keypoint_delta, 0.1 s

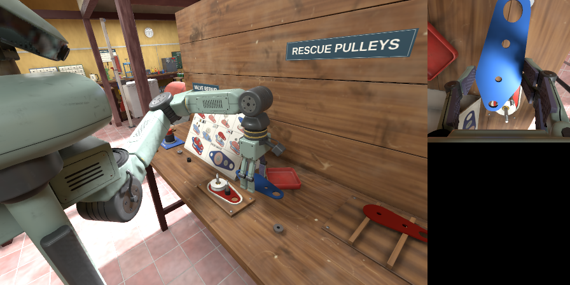R 100 365 489, 1 100 1, -69 1 -72, 71. Base. Camera 467, -4 42 91, 100 8 0

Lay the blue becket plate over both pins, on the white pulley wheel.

R455501531492501493505499506 B500500500
